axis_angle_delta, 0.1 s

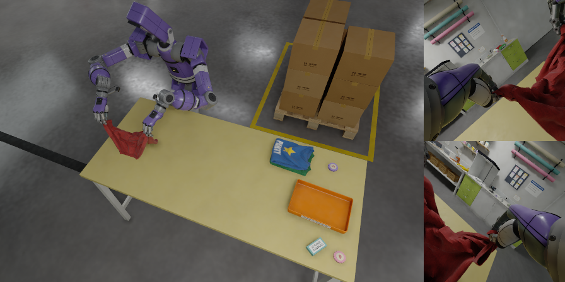R 654 -128 269, 31 8 -95, 92 24 32, 0, tips 18 45 122, 21 59 126, 4 54 124, -12 50 122. L 640 158 269, 31 -9 -95, -91 25 -33, 1, tips 16 -43 122, 21 -60 126, 4 -59 126, -12 -52 122. Base. Camera 1356 882 1432, -54 -26 -80, -37 93 -5

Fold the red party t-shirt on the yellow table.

right position: -0.1 0.3 1.2; rotation: 0.18 -0.93 -0.32 1.0; thumb: 0.1 2.3 -1.2; index: -0.2 -2.1 -0.9; middle: 0.1 -0.7 -0.3; ring: 0.0 0.0 0.0
left position: 0.0 0.8 1.2; rotation: -0.01 -0.90 0.43 0.9; gripper: 0.0; thumb: 0.4 -2.6 -1.3; index: -0.2 2.2 -0.9; middle: 0.0 1.0 -0.4; ring: 0.0 0.0 0.0
